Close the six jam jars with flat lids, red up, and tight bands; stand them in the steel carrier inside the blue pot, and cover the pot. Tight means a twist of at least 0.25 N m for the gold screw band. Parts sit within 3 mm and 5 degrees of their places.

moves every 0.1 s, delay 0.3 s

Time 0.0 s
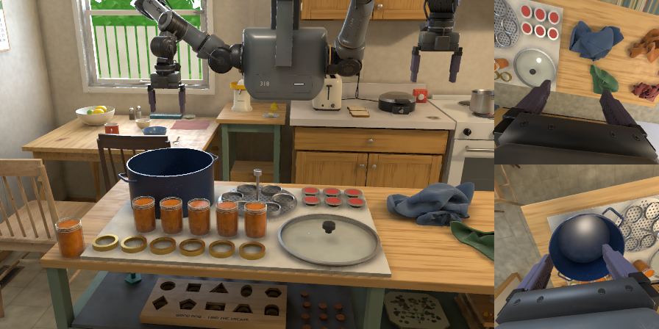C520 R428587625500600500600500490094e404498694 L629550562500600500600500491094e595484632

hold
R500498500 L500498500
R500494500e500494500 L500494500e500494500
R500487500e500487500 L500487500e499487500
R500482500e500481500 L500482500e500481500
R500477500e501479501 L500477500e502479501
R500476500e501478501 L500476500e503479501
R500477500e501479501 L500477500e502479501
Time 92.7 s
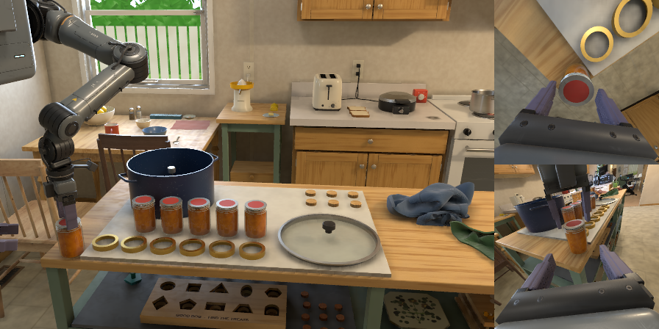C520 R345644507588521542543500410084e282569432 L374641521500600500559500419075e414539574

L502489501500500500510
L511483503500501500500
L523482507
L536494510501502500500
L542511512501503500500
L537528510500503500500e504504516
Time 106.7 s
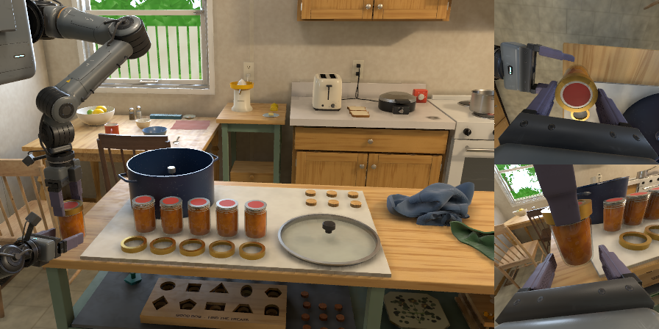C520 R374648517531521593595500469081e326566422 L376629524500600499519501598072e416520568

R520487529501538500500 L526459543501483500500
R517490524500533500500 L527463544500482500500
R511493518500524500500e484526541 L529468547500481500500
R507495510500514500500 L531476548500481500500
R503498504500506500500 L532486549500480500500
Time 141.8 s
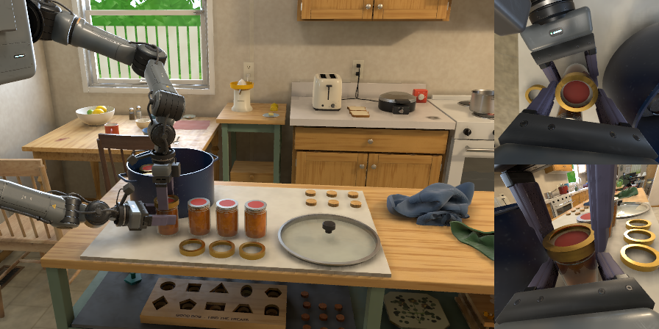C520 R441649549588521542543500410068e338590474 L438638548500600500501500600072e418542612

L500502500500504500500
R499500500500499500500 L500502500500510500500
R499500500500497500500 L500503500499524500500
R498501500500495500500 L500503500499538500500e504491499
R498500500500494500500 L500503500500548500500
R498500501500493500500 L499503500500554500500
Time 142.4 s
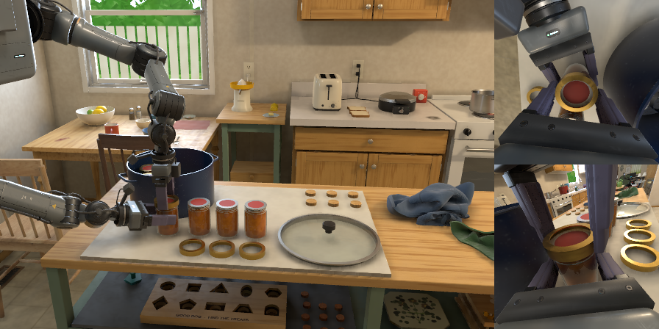C520 R441649549588521542543500410068e338590474 L438638548500600500508500600072e418542612

R498500501500492500500 L500503500500555500500e505486495
R498500501500492500500 L500503501500555500500
R498500502500493500500 L500503501500556500500
R498500502500493500500 L500503501500556500500e504485492
R497500502500493500500 L499503501500556500500
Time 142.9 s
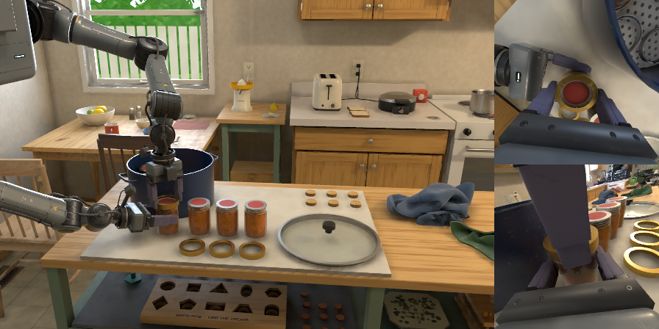C520 R441649549583521552553500415068e341589469 L438639547500600500583500556072e421535610

R497500502500493500500 L499503501500556500500
R498500502500492500500 L499503501500556500500e503485490
R498500502500492500500 L500503501500556500500
R498500501500493500500 L500503500500556500500e502490490
R498500502500493500500 L500503501500556499500e501496495
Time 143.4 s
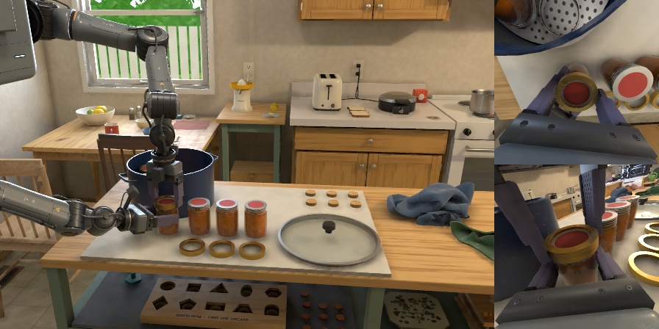C520 R441649549576521562563500422068e344586465 L438639547500600500589500455072e423528606

R498500502500493500500 L499503501500556499500e500499499
R498500502500493500500 L499503501500555500500e500502499
R498500501500493500500 L499503500500555500500e499504502
R498500501500492500500 L499502500500556500500e500503499
R499500501500493500500 L500502500500556500500e500501499
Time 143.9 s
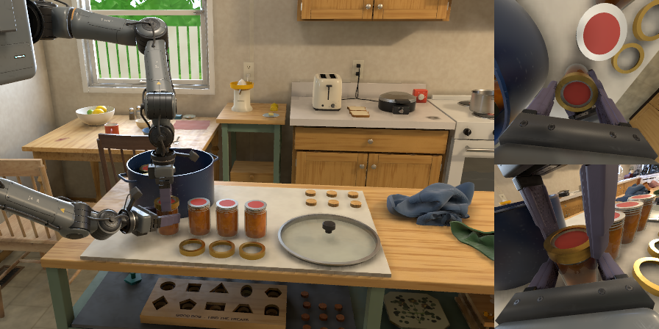C520 R440649550566521572574500432068e349583462 L438639547500600500494500400072e424523603

R499501501500493500500 L500502500500556500500e500502499
R499501501500493500500 L500502500500556500500e500502499
R499501501500493501500 L500502501500556500500e500500499
R499501501500493501500 L500502501500555500500e500501499
R499501501500493500500 L500502501500555500500e500502500
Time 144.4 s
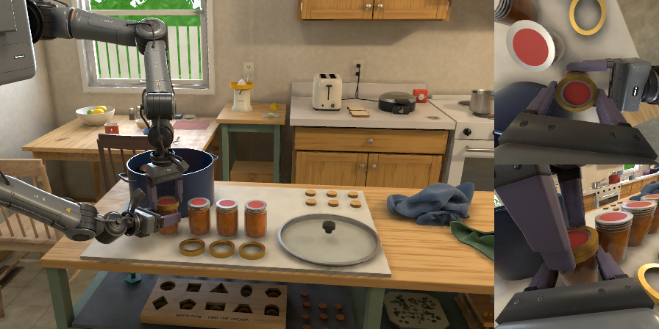C520 R440648550557520580581500442068e353581462 L438640547500600500415500447072e424523603

R498501502500493500500 L499502502500555500500e500499500
R498501502500493501500 L499502502500554500500
R498501501500494501500 L499502501500549500500
R498500500500495501500 L499502501500540500500
L499502501500526500500
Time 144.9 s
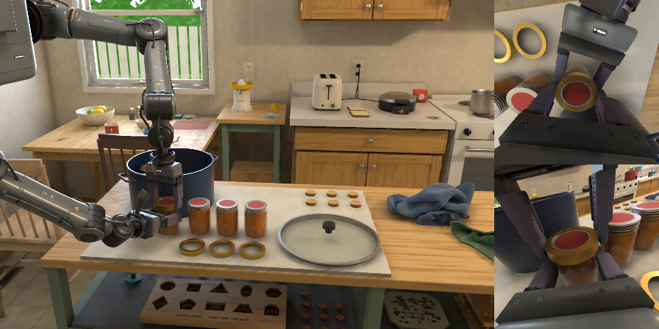C520 R439648550546520586588500453068e358578463 L438640547500600500412500547072e424523602

R499501500500497500500 L499502500500515500500
L499502500500508500500
hold
L499501499500503500500
hold
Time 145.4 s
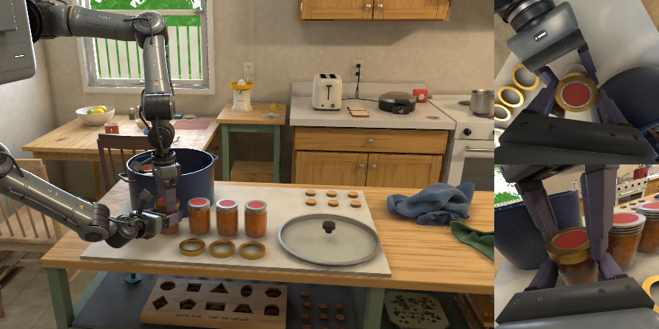C520 R439648550542520589591500458068e360577464 L438640548500600500455500589073e424518599

R499501500499497501513
hold
hold
R499500500500498500500
hold
R500500500
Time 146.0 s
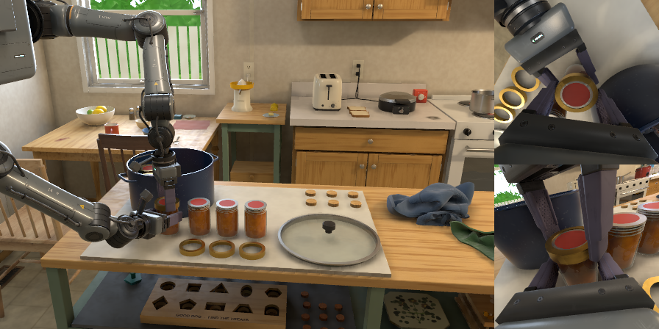C520 R439649550541521589591500458073e361577464 L438640548500600500457500590073e424518599

hold
R498499497 L499497500
R496497492 L499492500
R491494482 L501478499
R486489475500501500500 L502464499
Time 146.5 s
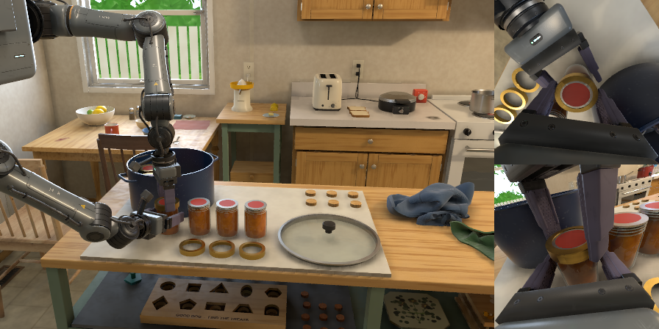C520 R439649551539520590592500460081e361577464 L438640548500600500459500591073e424518599

R479482473500504500500 L501454499
R474475477500508500503 L500450500
R473471484500514500500 L500450500
R474468490501519500500 L500451501
R475467493501522499500 L500453507500498500500
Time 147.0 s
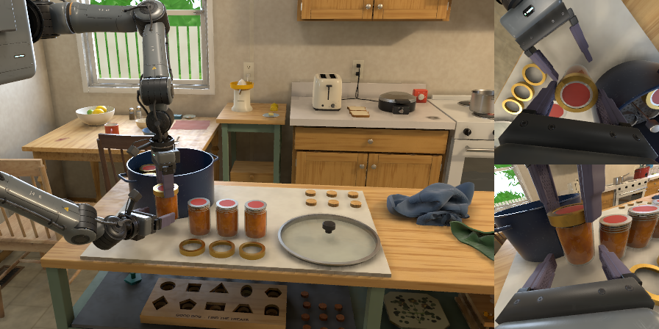C520 R433643540542521588590500457081e355574449 L438626548500600500458500591073e425508603

R476468493501523499500 L499457516500495500500
R477468493501522499500 L497468533500490500500
R477470493501518500500 L495480547500487500500
R482476494500513500500 L494490555500485500500e486493550
R488484496500508499500 L494496558501483500500e483498551
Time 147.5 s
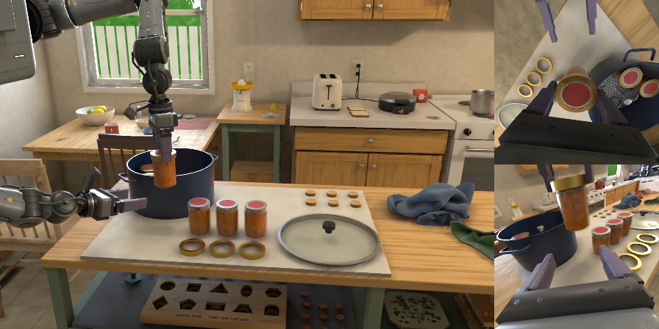C520 R417625533573521565566500425084e328574432 L437599553500600499453501588073e422489617

R494491499501504499500 L494499559500482500500e479510557
R497497501 L494499559500483500500e474515559
L494499560500483501500e469512555
L493499559500483501500e465515551
L493499559501483500500e460520551
